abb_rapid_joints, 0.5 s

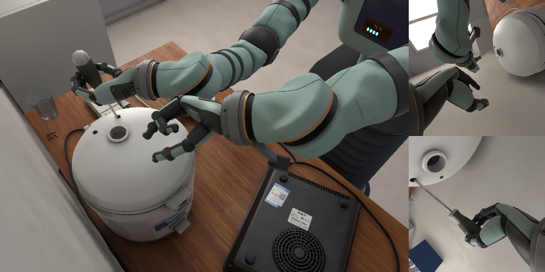R joints 78 4 3 52 -34 -90 -10, 714 -269 394, 5 -100 -8, 99 7 -16, 23, tips 13 20 104, 20 56 105, 6 56 105. L joints 127 24 -137 48 37 37 18, 724 -45 427, 85 -25 -47, 28 96 0, 15, tips 13 -20 104, 13 -59 105, 5 -37 62. Torso joints 242. Camera 834 185 778, -39 -45 -80, -76 65 1
T_ROB_R: MoveAbsJ [77.7,3.9,3.3,51.5,-34.4,-90.3,-9.8], vmax, fine, tool0;
T_ROB_R: g_MoveTo 23.4;
T_ROB_R: Set_thumb [13.2,20.3,104.3];
T_ROB_R: Set_index [20.3,56.5,104.7];
T_ROB_R: Set_middle [5.6,56.1,105.0];
T_ROB_L: MoveAbsJ [127.2,23.8,-137.3,47.5,36.8,37.0,18.2], vmax, fine, tool0;
T_ROB_L: g_MoveTo 15.4;
T_ROB_L: Set_thumb [12.8,-19.9,104.4];
T_ROB_L: Set_index [12.6,-59.0,105.0];
T_ROB_L: Set_middle [5.0,-36.8,62.5];
Set_torso [241.5];

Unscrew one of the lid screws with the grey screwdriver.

T_ROB_R: MoveAbsJ [83.7,3.7,4.1,37.9,-38.2,-92.9,-0.6], vmax, fine, tool0;
T_ROB_R: g_MoveTo 8.5;
T_ROB_R: Set_thumb [17.1,35.8,100.1];
T_ROB_R: Set_index [19.1,49.2,102.8];
T_ROB_R: Set_middle [5.4,49.2,102.0];
T_ROB_L: MoveAbsJ [127.2,23.8,-137.3,47.4,36.8,37.1,18.2], vmax, fine, tool0;
T_ROB_L: g_MoveTo 15.1;
T_ROB_L: Set_thumb [13.0,-19.9,104.4];
T_ROB_L: Set_index [12.4,-59.2,105.0];
T_ROB_L: Set_middle [5.0,-36.7,62.8];
